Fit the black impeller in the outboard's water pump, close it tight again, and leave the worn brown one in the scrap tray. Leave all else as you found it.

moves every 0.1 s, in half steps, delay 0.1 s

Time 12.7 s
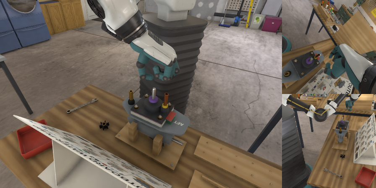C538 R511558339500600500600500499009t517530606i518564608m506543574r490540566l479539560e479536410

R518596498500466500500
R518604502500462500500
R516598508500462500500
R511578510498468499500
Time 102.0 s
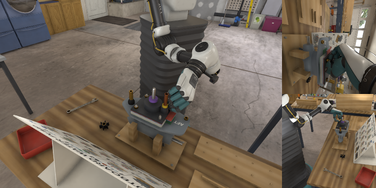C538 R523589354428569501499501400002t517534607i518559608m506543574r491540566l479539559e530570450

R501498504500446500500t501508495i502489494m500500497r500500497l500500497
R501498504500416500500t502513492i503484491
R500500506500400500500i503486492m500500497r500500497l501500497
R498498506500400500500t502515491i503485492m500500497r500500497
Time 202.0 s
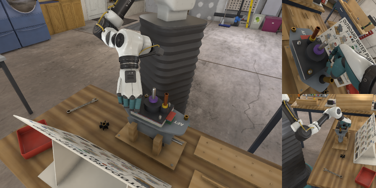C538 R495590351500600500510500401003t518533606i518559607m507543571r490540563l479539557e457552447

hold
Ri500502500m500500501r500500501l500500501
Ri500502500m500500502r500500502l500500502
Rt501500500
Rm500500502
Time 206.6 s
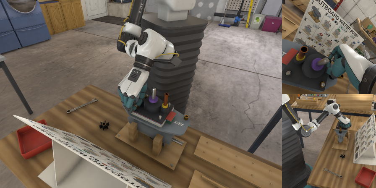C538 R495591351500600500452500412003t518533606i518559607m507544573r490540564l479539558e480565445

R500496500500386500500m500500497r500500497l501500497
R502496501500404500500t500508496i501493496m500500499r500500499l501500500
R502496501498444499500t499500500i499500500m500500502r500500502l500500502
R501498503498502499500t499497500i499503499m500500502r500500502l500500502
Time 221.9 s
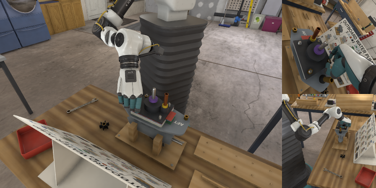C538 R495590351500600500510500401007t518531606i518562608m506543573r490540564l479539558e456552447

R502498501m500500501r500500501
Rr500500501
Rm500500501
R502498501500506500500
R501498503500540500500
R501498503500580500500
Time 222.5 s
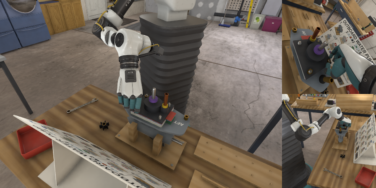C538 R495590351500600500508500400008t518530606i518564608m507543574r490540566l479539559e459554447

R503498503500608500500
R505496504499608502500t500505501i501495500
R508496503499578502500
R504498501501540503500t500504500i501495500
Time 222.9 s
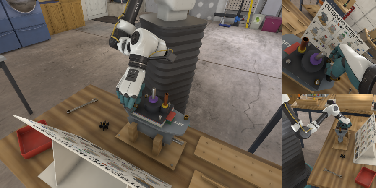C538 R495590351500600500447500415005t517532607i518561608m507543574r490540566l479539559e483566445

R499498502i500499500
R499498502500492500500t500500498i500497498
R499498502500456500500t501506496i501492495m500500497r500500498l500501498
R500498500500418500500t502512493i503487492r500500497l501500497
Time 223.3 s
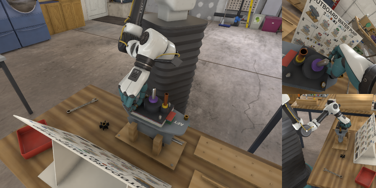C538 R495590351500600500442500419002t517534606i518559608m507543574r490540566l479539559e482566445

R500496500500392500500t502513493i503487492m500500497l501500497
R502496501500390500500t501510495i500490494m500500498l500500499
R502496501500424500500t500503499i497496498m500500501r500500501l500500501
R502496501500470500500t500499500i500501500
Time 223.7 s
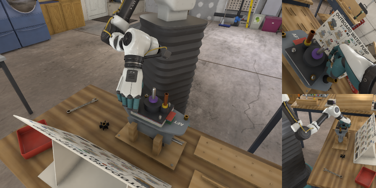C538 R495590351499600500495500400001t519534606i519558607m507543571r490540563l479539556e462556447

R503496503499532497500t499496501i500504500l500500501
R503498503498580499500t499496501
R503498503498608499500t499498500
R505496504500608500500t499505500i499496501m500500502r500500502l500500502
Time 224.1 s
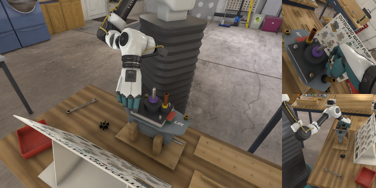C538 R494590351500600500478500402007t518530607i519562607m507543572r490540564l479539558e472562447

R506496502500576500500
R504496501501540503500i500495500
R501498503501512503500t501501498i501496497
R501498503500494500500t501507495i502491494m500501498r500500498l500500498
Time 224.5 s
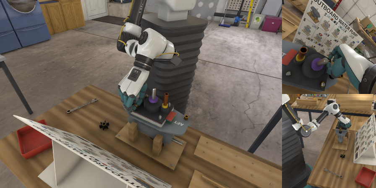C538 R495590351500600500439500421003t517534607i518559609m507543574r490540566l479539559e485567444

R499498502500456500500t501510494i502490493m500500497r500500497l501500497
R500498500500418500500t501507497i502492496m500500497
R501496498500392500500t501508497i502492496m500500497r500500497l501501497
R503496499500390500500t501507497i501493497l500500498
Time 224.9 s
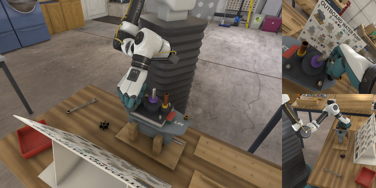C538 R495590351500600500468500405002t517534606i519558608m507543571r491540563l479539557e469561447

R502496501500424500500t501502499i500498499m500500501r500500501l500500501
R504498501498470499500t500499500i499501500
R504498501499532497500t499496502i499504500
R505498504500580500500t499496500
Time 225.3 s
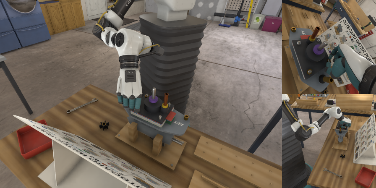C538 R495590351499600500508500400003t518533606i518559608m507543571r491540563l479539557e459554447

R505496504500608500500
R505496504500608500500t501505499i501495500m500500503r499500503l500500503
R504496501499576502500t501505500i501495500
R502498501499540502500i500499500
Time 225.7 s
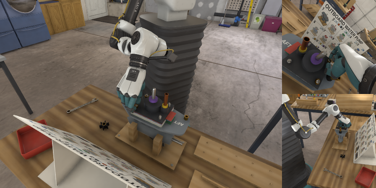C538 R495590351501600500447500415004t517533606i518560608m507543573r490540565l479539559e483566444

Rt500499500i500499499
R499498502500494500500t500504498i501494497m500500499r500500498l500500499
R500496500500456500500t501510495i502488494m500500497r500500497l500500497
R500496500500418500500t502514493i503485492l501500497
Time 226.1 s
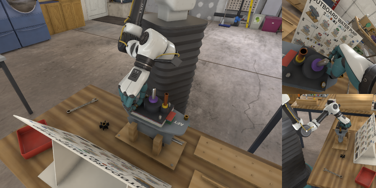C538 R495590351500600500442500419003t518534606i518559608m507543573r490540565l478539559e482566445

R500496500500392500500m500500497r500500497l501501497
R500496500500390500500t500512494i502488493
R500496500500424500500t499503499i501497498m500500501r500500501l500500501
R502496501498470499500t499498500i500502500
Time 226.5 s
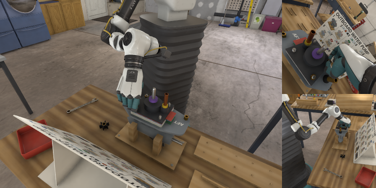C538 R495590351500600500503500400001t519535605i518557608m507543570r490540562l479540556e458553447

R504496501498532499500t499495500i499504500
R503496503500580500500t499496501i499504500
R505496504500608500500
R505496504500610500500t500504501i501495500m499500503r500500502l500499502
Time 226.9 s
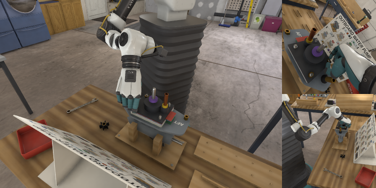C538 R494590351500600500488500401007t518531606i518561608m507543572r490540564l479540558e464558447

R506496502499576502500i501495500
R504496501499538502500t499505500i500497500
Ri500500499
R499498502500494500500t500501498i501495497
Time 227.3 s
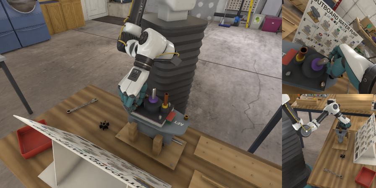C538 R495590351500600500439500421003t517534607i518560609m506543574r490540566l478539559e485567444

R500498500500458500500t501506495i502490494m500500497r500501498l501501498
R501498498500418500500t502512493i503485492r500500497
R501496498500392500500t502514493i503486492m500500497r500500497l501501497
R502494501500392500500t501511495i502490495m500500498
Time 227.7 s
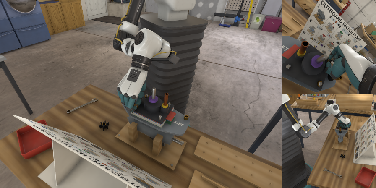C538 R495590351500600500468500405001t518534606i518557607m506543571r490540564l479540558e469561447

R503494503500426500500t500504498i501497498m500500501r500500501l500500501
R503494503498464499500t499498500i500502500
Rt499496501i499504500
Rt499496502
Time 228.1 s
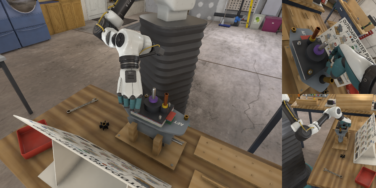C538 R495590351500600500510500401003t518533606i518559608m506543572r490540564l479540558e456552447

Rt500498500
Rt500500499i500502500
Rm500500501r500500501l500499501
Rm500500502
Rr500500501
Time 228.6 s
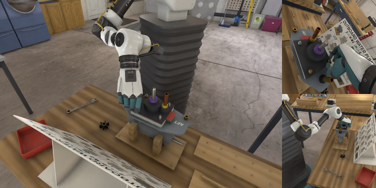C538 R495590351500600499510499401008t517531606i518563608m506543573r490540565l478539559e456551447

Rr500500501
hold
R502498501502522501500
R502498501502560501500
R503500503500596500500
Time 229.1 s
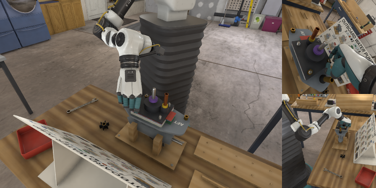C538 R495590351500600500496500400008t517531606i518563608m506543574r490540566l478539559e462556447

R505500504500612500500
R505498504499594502500t500505500i500495500
R504496501501558503500
Ri500495500
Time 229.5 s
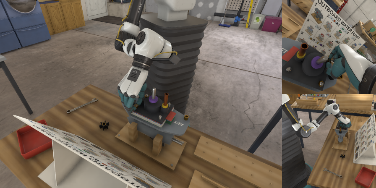C538 R495590351500600500441500420003t517534606i518561608m506543574r490540566l478539559e484566444

R499498502t500498500i500499499
R499498504500476500500t501503498i501495497m500500499r500500499
R499498502500436500500t501509495i502490494m500500497r500500497l501501498
R500498500500402500500t501513493i502488493m500500497
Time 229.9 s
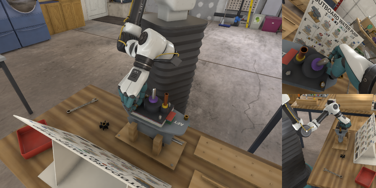C538 R495590351500600501452500412002t518534606i518559607m506543572r490540565l479539558e479565445

R500496500500388500500m500500497r500500497l501501497
R500494500498404499500t500506497i501495497m500500499r500500499l500500499
R500494500498442499500t500499501i500501501m500500502r500500502l500499502
R500494500498502499500t499496501i499504501r500500502l500500502
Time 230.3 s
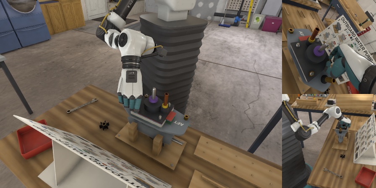C538 R495590351499600500509500400001t519534605i518558607m506543571r490540563l479539557e458552447

R501496503500558500500t499496501l500500501
R503498503501596498500i500502499
R505498504500612500500
R506496502500594500500t499505500i500495500m500501502r500500502l500500502
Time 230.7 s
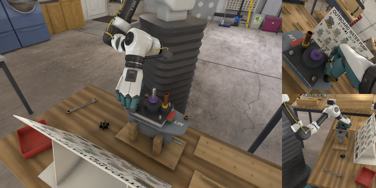C538 R494590351500600500470500405007t518530606i518561607m506543572r490540564l478539558e468560447

R506496502499558502500i500496501
Ri500496501
Rt500499499i500499499
R499498502500476500500t501504497i501494496m500500499r500500498l501500499
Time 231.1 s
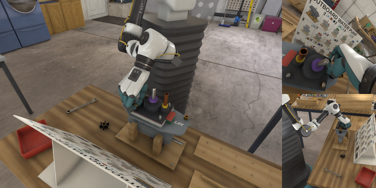C538 R495590351500600500439500421003t517533607i518559608m506544574r490540566l478539560e485567444

R500498500500436500500t501510495i502490494m500500497r500500497l501500497
R500496500500402500500t502513494i503487493r500500497
R502496501500386500500t501512494m500500497r500500497l501500497
R502494501500406500500t500506497i501494497m500500499r500500499l501500500
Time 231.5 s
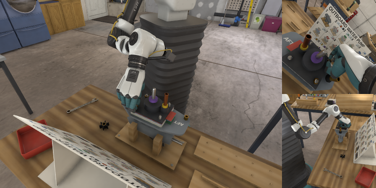C538 R495590351499600500486500401001t518535605i519557607m506544571r490540563l479539557e465559447

R504494501501444498500t500499500i500501500m500500502r500500502l500500502
R504496501499500497500t500497501i500502500m500500502r500500502l500500502
R503496503498558499500t500496501i500503499
R503498503500598500500t499497501
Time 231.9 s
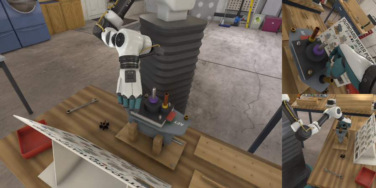C538 R495590351500600500496500400005t519532606i518559607m506544572r490540564l479539558e461556447

R505496504500614500500t499499499
R506496502500594500500t499505500i500496501m500500502r500500502l500500501
R506498502499556502500i500496501
R501498503501522503500i500501500
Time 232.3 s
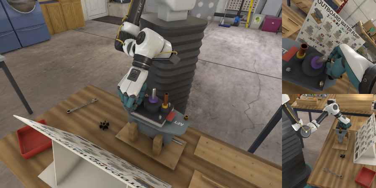C538 R495590351500600500441500419003t517534607i518559608m506544574r490540566l479539559e484566444

Rt500501498i500497498
R499498502500476500500t501506496i502492496m500500498r500501498l500500498
R500498500500438500500t501511494i502487494m500500497r500500497
R500496500500402500500t501512494i502487493m500500497r500500497l501500497
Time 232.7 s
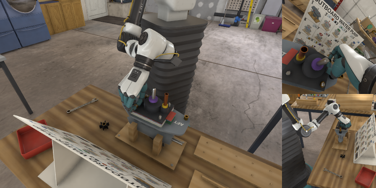C538 R495590351500600500452500412001t518535605i518558607m507544572r490540564l479539558e480565445

R500496500500386500500t501512494i502488493m500500497r500500497
R497494501498404499500t500506498i501495498m500500499r500500499l500500499
R497494501498444499500t499499501i500502501m500500502r500500502l499500501
Rt499496501i500504500m500500502r500500502
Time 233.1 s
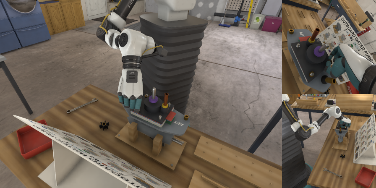C538 R495590351499600500509500400000t519535606i519557607m507544570r491540563l479539556e458553447

Rt498496500i499504500
Rt499497500
Rt499499499
Ri500502500m500500501r500500501l501500501
